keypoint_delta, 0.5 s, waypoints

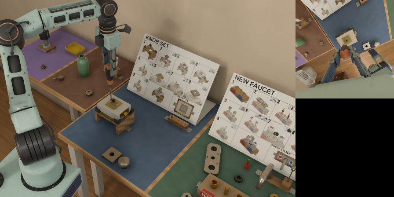R -148 864 1162, -2 100 0, 63 1 -78, 31. Base. Camera 1963, 1 66 75, 100 -1 0

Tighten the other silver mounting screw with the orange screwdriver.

R496502499541501476459499519
